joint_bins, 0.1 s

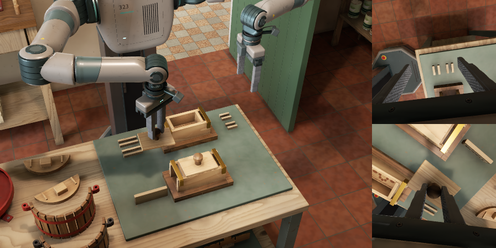R joints 99 26 -96 102 -81 88 -131, 575 -90 169, -4 -3 -100, 44 -90 1, 31. L joints 103 64 -96 133 98 -90 -22, 440 309 180, 0 0 -100, 100 -1 0, 105. Torso joints 652. Base. Camera 1673 -407 1247, -69 26 -68, 36 93 0

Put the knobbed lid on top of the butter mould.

128 120 129 130 130 128 136 40 128 128 128 128 128 128 128 210 128 128 128 128
